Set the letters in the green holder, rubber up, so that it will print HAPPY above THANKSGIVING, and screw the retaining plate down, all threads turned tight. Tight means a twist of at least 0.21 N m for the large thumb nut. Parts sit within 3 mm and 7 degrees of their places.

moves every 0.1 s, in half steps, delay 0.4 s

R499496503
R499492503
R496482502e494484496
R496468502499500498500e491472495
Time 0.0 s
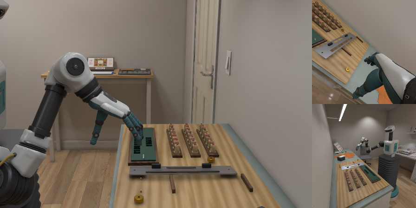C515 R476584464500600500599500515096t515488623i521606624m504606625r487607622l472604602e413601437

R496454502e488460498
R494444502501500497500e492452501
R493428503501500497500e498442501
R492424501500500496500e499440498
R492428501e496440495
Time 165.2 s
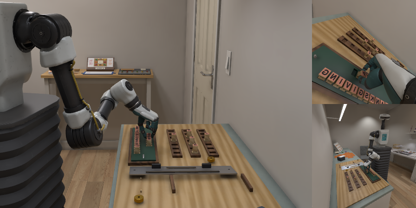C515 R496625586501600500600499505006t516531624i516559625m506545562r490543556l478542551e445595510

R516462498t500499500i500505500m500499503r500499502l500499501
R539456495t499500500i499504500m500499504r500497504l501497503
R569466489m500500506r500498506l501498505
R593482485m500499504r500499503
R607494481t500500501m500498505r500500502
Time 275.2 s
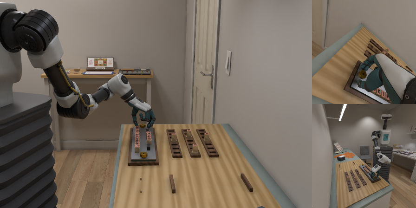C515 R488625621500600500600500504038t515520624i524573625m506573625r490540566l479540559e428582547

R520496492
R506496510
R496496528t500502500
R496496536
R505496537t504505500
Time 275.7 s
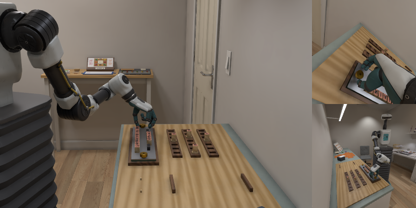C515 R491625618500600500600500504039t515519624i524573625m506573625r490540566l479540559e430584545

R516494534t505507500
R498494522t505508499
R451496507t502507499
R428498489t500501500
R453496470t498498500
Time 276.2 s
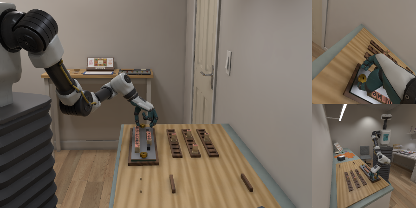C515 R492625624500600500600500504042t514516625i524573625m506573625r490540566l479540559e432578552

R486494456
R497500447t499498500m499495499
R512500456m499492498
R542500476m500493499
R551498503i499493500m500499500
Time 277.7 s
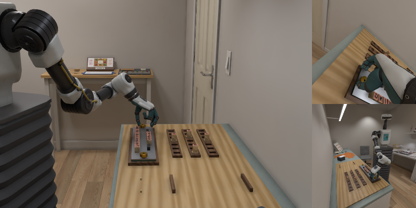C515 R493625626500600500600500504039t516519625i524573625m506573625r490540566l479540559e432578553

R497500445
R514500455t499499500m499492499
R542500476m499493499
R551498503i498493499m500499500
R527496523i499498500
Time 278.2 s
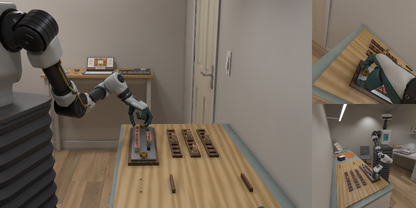C515 R485625621501600501600499504041t515521625i524575626m507579626r490540566l479540559e425584545

R502496532
R496496536t503502500i501501500m500501500
R506494536t505504500
R518494532t506506500
R498496520t504507499
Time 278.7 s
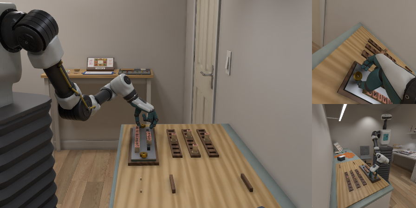C515 R492625619500600500600500504039t513518625i523572625m506572625r490540566l479540559e431583546

R449498508t502506499
R426496490t499501500
R455494469t498499500
R487496453t498498500
R498500444
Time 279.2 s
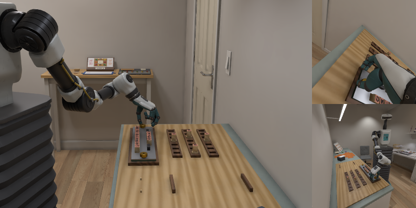C515 R492625627500600500600500504037t517521624i524573625m506573625r490540566l479540559e430578552

R512500456m499492498
R543500478i498495500m500493499
R549498503m500499500
R529496523
R502496532m500502500
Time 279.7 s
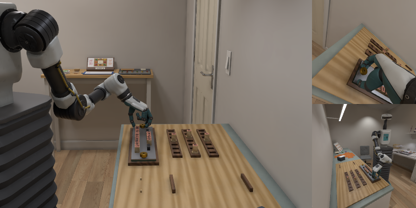C515 R485625620501600501600499504041t515521624i525577626m506577626r490540566l479540559e425584545

R498496536i500501500
R506496536t505504500
R518494532t506506500
R498494520t504508500
R449496508
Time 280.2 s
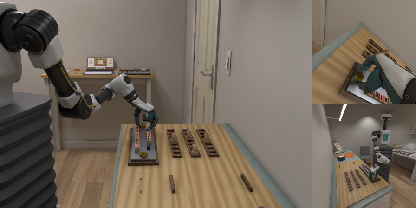C515 R491625621500600500600500504041t511516624i523572626m506573625r490540566l479540559e431581549

R426498490t499501500
R453496470t498498500
R487496453
R498498444m499495499
R514500455m499492499
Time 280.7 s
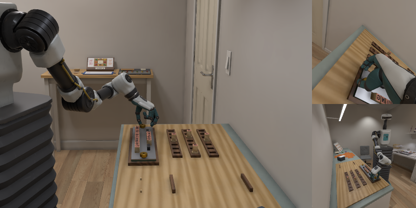C515 R488626627500600500600500504036t517523624i524574626m506573625r490540566l479540559e427580551

R543500478i499495499m499493499
R549498503i499493499m500499500
R527494523i500498500
R502496532
R498496536i500501500m500501500
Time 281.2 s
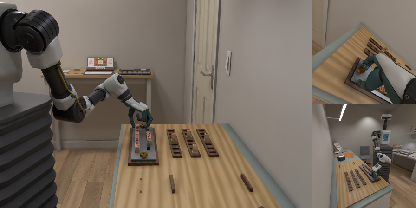C515 R486625617500600501600500504039t515521624i524576626m506573625r490540566l479540559e427585543

R506494536t505504500
R518494532t506507500
R498494520
R448496506t502506499
R428496489t499500500
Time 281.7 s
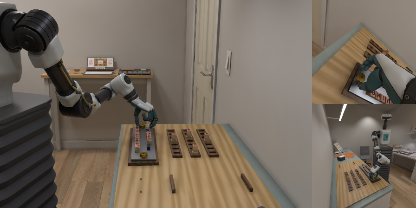C515 R491626623500600500600500504042t512515625i524573625m506573625r490540566l479540559e431580550

R453496470
R488496455
R497500445t499499500
R514500455t499499500m499492499
R542500476m499493499
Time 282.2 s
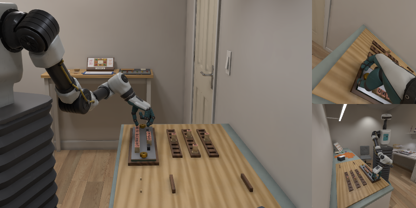C515 R485625626500600501600500504037t516522624i524573625m506575626r490540566l479540559e426581550

R551498503i499494500m500499500
R527496523i500498500
R502496532
R498494536i500501500m500501500
R506494536t505504500i500501500
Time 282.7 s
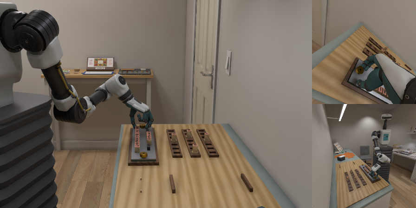C515 R489625617500600500600500504037t515521624i524574625m506572625r490540566l479540559e430584544

R518494532t506507500
R520496522
Rt502506499
Rt499501500
Rt498498500
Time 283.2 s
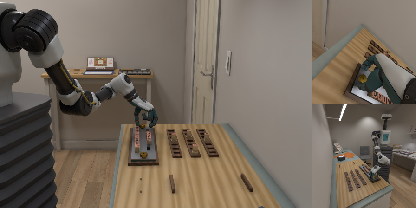C515 R491625624500600500600500504043t513515625i524573625m506573625r490540566l479540559e431580550

hold
R497496499
hold
R478496498
R436496498
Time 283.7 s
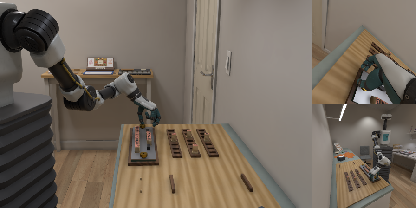C515 R494625627500600500600500504037t515521624i524573625m506573625r490540566l479540559e433577553

R424496488
R453496470
R489496453
R498500444m499495499
R504500462m499492498
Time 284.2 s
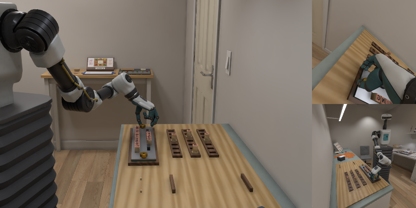C515 R488625627500600500600500504038t515520624i524573625m506573625r490540566l479540559e427580551

R516500498m500493499
R523498519i498493499m500499500
R517496519i499494499
Ri500499500m500502500
hold
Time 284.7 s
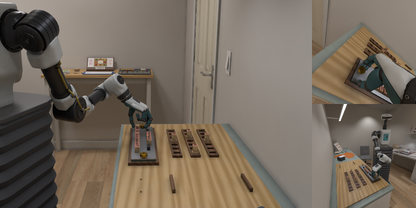C515 R485625619500600501600500504041t515520624i525579626m506574625r490540566l479540559e425585544

hold
Ri500501500
hold
hold
hold
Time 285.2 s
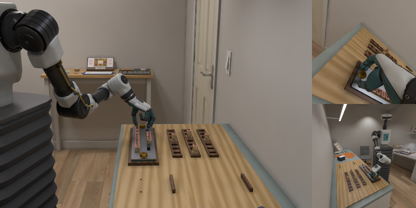C515 R488625621500600500600500504037t515520624i524572625m506573625r490540566l479540559e428582547

hold
hold
R496496502
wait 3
R501496491
R506496482
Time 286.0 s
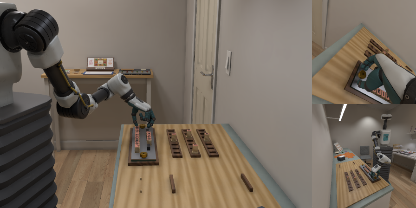C515 R488625622500600500600500504038t515520624i524573625m506573625r490540566l479540559e428582548

R517496478
R524496484
R513496501
R500496520
R494494533t501503500
R500494537t504504500
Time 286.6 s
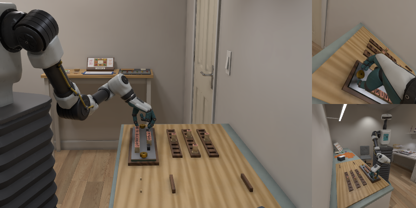C515 R490625619500600500600500504038t515520624i524573625m506573625r490540566l479540559e430584545

R513496536t505506499
R514496529t505508499
R473496513
R430496499
R434496478t499499500
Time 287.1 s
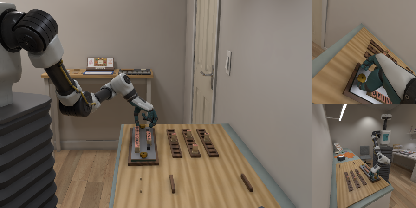C515 R491625624500600500600500504042t514516625i524573625m506573625r490540566l479540559e431579551

R471494462t498498500
R496498450
R501500450m499493499
R510498478t500499501m499492499
R521498509i498494500m499494499
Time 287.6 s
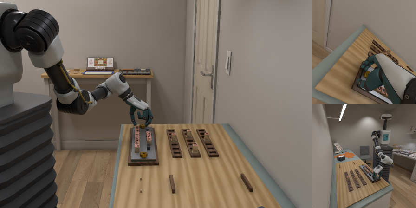C515 R484625625501600501600499504038t516522624i524573625m507578626r490540566l479540559e425582549

R520496522i499494500m500499500
Ri500498500m500501500
hold
Ri500501500
Rm500501500
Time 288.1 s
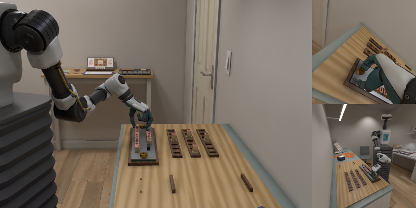C515 R487625620500600501600500504037t515520625i524573626m506571625r490540566l479540559e428583547

hold
hold
hold
R497498499500470500500
R497498497500446500500t500508500i500493500m500494500
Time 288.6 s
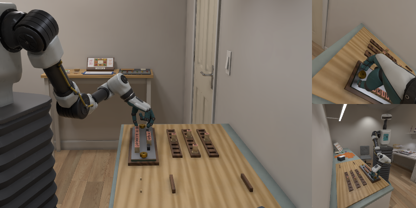C515 R488625621500600500600500504038t515520625i524573626m506573625r490540566l479540559e428582547

R498498494500454500500t500513500i500487500m500488500
R498494496502480499500m500488500
Rt501509498i499496499m500497499r500500499
R498496501t502521492i498492496m500494496r500500497l500500498
R498496501500500500500t502524491i498491496m500493496
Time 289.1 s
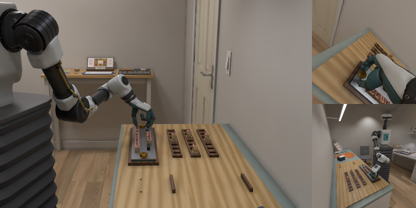C515 R488625621500600500596500528025t515527625i524567626m506568625r490540566l479540559e429586542

R500494500500504500500m500492496r500500497l501500497
R500494500500522500500t502527489i499487495m499490495r500500497
R500494500499542498500t502531487i498485495m499488495l501501498
R500494500499554498500t503532486m499487495r500500497l500500498
R500494500499558498500t504528488i498487495m500489495l500500498
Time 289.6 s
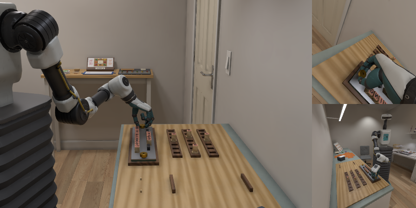C515 R488625621500600500596500529020t516530624i523564625m506565625r490540563l479540557e429586542

R499494498500560500500t507530487i498486495m500487494r500501497l500500498
R498494496500560500500t508531487i497485495m500486494l500501498
R498494496500560500500i497486495r500501498l500501498
R498494496500554500500t509531487r500501498
R498492494500536500500
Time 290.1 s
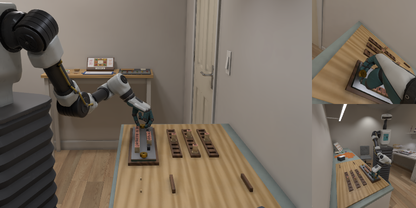C515 R488626621500600500599500488018t511531623i525563625m506565624r490540559l479540553e428580551

hold
Rt511531487r499502499l500501499
hold
hold
R498494496t506517495i498493498m500493497
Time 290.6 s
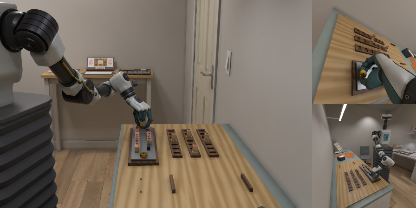C515 R488626621500600500589500454018t511531624i525563625m506565624r490541556l478541551e430572559

Rt499500500i500499500m500500501r500499500l500499501
Rt499498500i500502500m500502500
Rt500497500i500504500m500504500
Rt502491500i500509500m500509500r500500502l501500501
Rt503490500i499510500m500506500r500499506l501499504
Rt503494500i499505500m500503500r500500505l501499503
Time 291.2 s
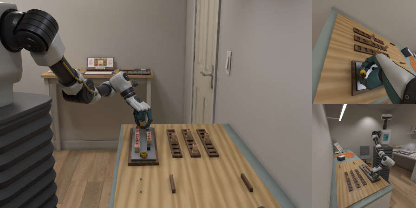C515 R488625621500600500589500454021t510529624i525564625m506566625r490542556l478541551e431571559

Rt502499500r500499503l501498503
R497496499500486500500t502501500r500500502l501498503
R497496499500458500500r500500502
R497498497500434500500r500500502
R497496497499424498500r500500502l500500502
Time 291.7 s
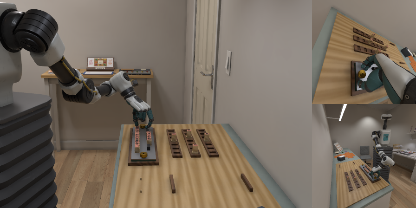C515 R488625621500600500589500454039t513519624i524574625m506573625r490541561l478540555e431571560

R497496499502422499500r500500502
R498496501502422499500r500500502
R498498501502436499500t500511500i499489500m500489500r500499502l500501501
R497496499
R497496499500490500500t500511500i500489500m500490500
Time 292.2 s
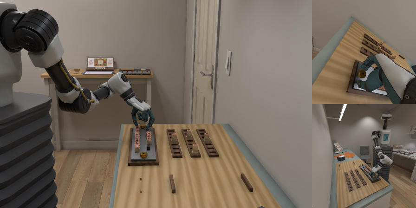C515 R488625621500600500600500495038t515520624i524573625m506573625r490541564l479538558e428582548

Rt501506498i500498499m500498498r500500499
Rt502517494i499494497m500493496r500500497l501500497
Rt503528489i498489496m499488494
R497496499500512500500t503528489i498488496m499487495r500500497
R497494499500532500500t503529488i498485495m499485494r500500497l501501497
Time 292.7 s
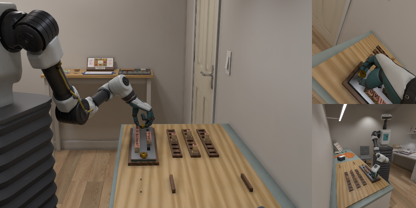C515 R488625621500600500595500530022t515528625i524564626m506565626r490540566l478539560e429586542

R499494498500550500500m500485494r500500497
R499496498499558498500t505530487i497484495m500483493r500500497
R499496498499558498500t507531487r500501497l500500498
R498494496500558500500i497486495l500500498
R498496494500560500500t511532487r500501497l500500498
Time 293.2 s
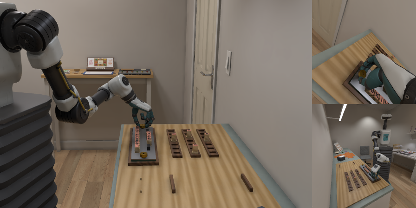C515 R488625621500600500598500517018t514531623i524563625m506565625r490540562l479540555e428584545

R498496494500560500500
R497494493498548501500t514531487i497488495r500501498l500501499
R497494493498528501500
Rt516530488r499501499l500501499
hold
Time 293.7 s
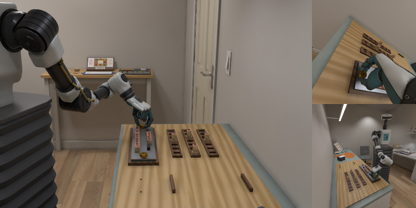C515 R488625622501600501595500469017t508531623i525561624m507566625r490541557l479540552e430574557

Rt517530488r500502499
hold
Rt518530488r500501500
R496496495500504500500
R496496495500520500500
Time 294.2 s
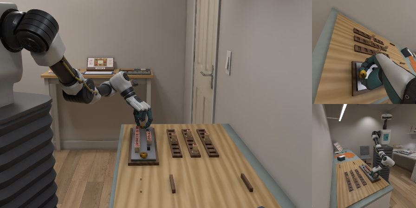C515 R488625622501600500589499454018t508531623i525561624m507566625r490542556l478541551e430571560

R496496495500536500500
R496496495499532503500t518530487i496487495m498482492
hold
Ri496483494m499488494
R501496502502502499500
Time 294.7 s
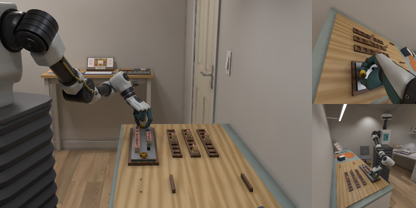C515 R488625621501600500587499451018t510530623i525562624m507566625r490543556l478541551e431570561

Rt516531486
hold
hold
Rt509516495i498490497m500494498
Rt500499500i500499500m500499500
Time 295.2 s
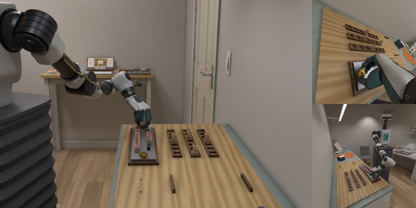C515 R488625620500600500580499439017t513531624i524565625m505561624r490543556l478541551e432565564

Rt500498500i500502500m500502500
R499496503t501496500i500504500m500504500
Rt503491500i500510500m500510500r500499502l500499501
Rt503491500i499507500m501511500r500500504l500498505
Rt502495500i499503500m501508500r500499504l500499504
Rm501502501r500497504
R497496499500484500500t500501501r500498504l501500502
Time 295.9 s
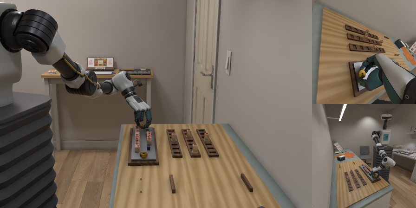C515 R488625621501600500579500439025t512526624i525568625m505565624r490543556l478541551e432565565

R497496499500456500500r500499505
R497498499500430500500r500501503l500500502
R498498496500412500500r500500502l500500502
R498496496500404500500r500500501
R498496496500398500500l500500502
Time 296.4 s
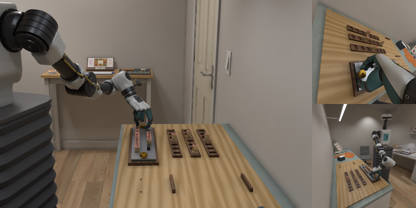C515 R488625621500600500586500449038t515520624i524573625m506573625r490540563l479540556e431569562

R497496499502400499500t500506500i500496500m500495500l501499502
R498496501501430497500t500513500i500489500m500488500
Ri500488500m500488500
Rt501508498i499496499m500496499l500500499
R496496500500500500500t502520493i499494498m499493496r500500498l500500498
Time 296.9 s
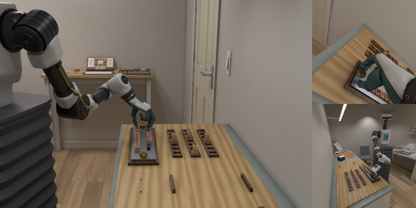C515 R488625621499600500597501525035t515522625i524572625m506572625r490540566l478539559e429585543

Rt504531487i498489495m499487493r500500497l501500497
R497496499500502500500t504532486i498486495m499485493r500500497
R500496500500520500500t504533485i498484494m500483492r500500497l501500497
R500494500500540500500r500500497
R500494500500554500500r500500497l500500498
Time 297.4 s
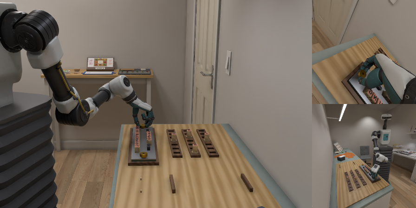C515 R488625621500600500592500538019t515531624i524565625m506565625r490540564l479539558e429587540

R497494499500558500500i497485495r500500497l500500498
R499494498500560500500
R498494496499560498500t512532486i497487496m498481492r500501498l500501498
R498494494499560498500
R497494493500558500500t517530488i497490497r499501498
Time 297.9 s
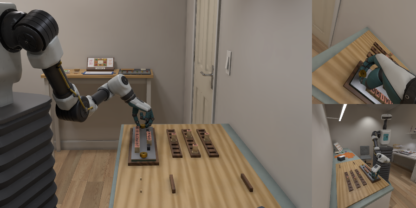C515 R488625621500600500600500508018t509531624i525562624m507566625r490540560l479539554e428583546

R498494494500540500500t518528489m498482492l500501499
R497494499500520500500t518526490m499487494r500501499
Rt518524491m500490496l500501499
Rt516523492m500495498r500502499l500501499
Rt515522492
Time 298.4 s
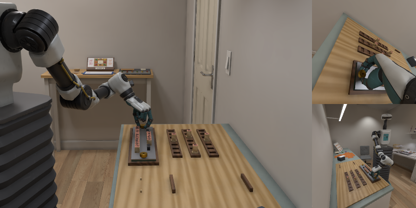C515 R488625621501600500593500464015t507532623i526564625m506562624r490541557l479540552e430575556

Rt515521492m500496498
Rt516521492
Rt509512497i498493498m500498499
Rt501501500i500499500m500499500
Rt500498500i500502500m500502500
Rt500497500i500504500m500503500
Rt503491500i500509499m500509500r500499502l500499501
Rt505488500i499508499m500513500r500498504l500499504
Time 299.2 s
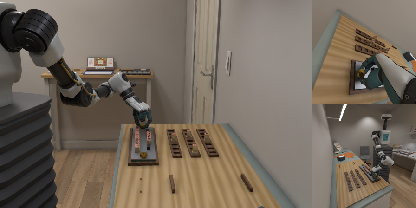C515 R488625620501600500592499461017t510531624i525566626m506561624r490543556l478542551e430574557

Rt505491501i499504500m500513501r500499503l500499503
Rt503497500m500505501r500499506l501499505
R497492497t501500500
R497482499m500498500r500500504l500500503
R496466500r500500502l500500502
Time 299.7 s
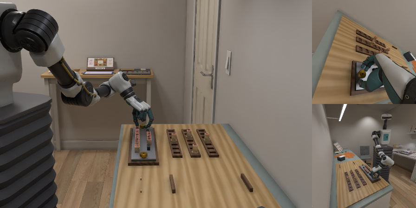C515 R488625621501600500592499461041t513519624i524575625m506575624r490541559l478540554e430573558

R493448503t501500500r500500502
R481434512
R466422527r500499501l501500501
R450420542
R443424550
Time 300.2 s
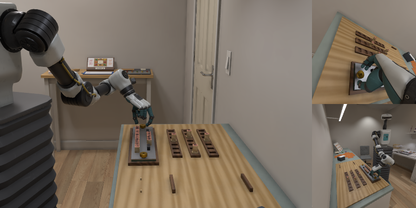C515 R488620621501600500592500461041t514519624i524574626m506575625r490541565l478540558e429574558

R444436547
R454448536
R467462525
R478474516
R485482511
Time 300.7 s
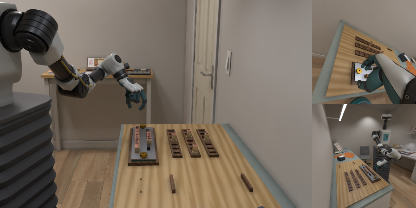C515 R477603631501600500592499462041t515519624i524574626m506575625r490540566l479540559e424565566

hold
R496494500
hold
hold
hold
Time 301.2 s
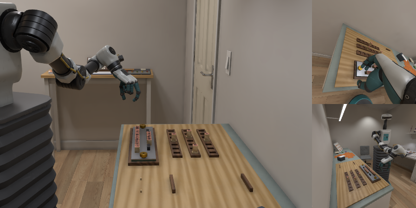C515 R472597635501600500592499461041t515519624i524574626m506575625r490540566l479540559e422560570

hold
hold
hold
R497498497
hold
R497496497
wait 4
